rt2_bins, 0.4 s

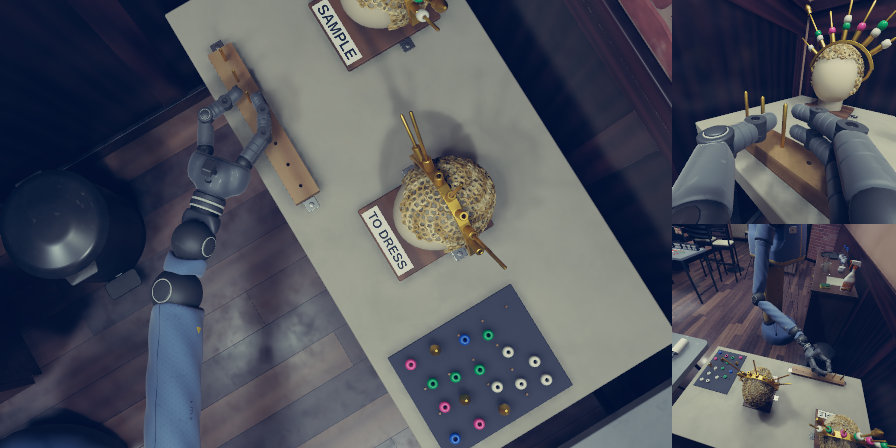R 932 -586 63, 94 -35 -1, -35 -94 0, 17, tips 0 -21 177, 15 19 178, -15 19 178. Base. Camera 575 -757 1520, 9 1 -100, -2 -100 -1

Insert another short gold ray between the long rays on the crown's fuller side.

0 129 128 129 128 128 128 237 128 131 128 128 124 128 128 124 128 128 128 128
